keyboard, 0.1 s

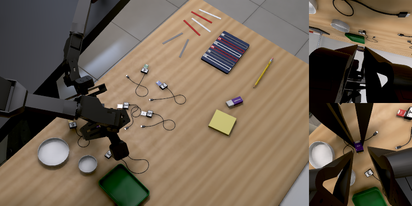R -90 1204 674, -26 90 35, 86 5 51, 31. L -104 1205 697, 43 48 -76, 86 3 51, 14. Camera 1279, 6 84 54, 100 -7 0

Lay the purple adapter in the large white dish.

R> f2 L> x10
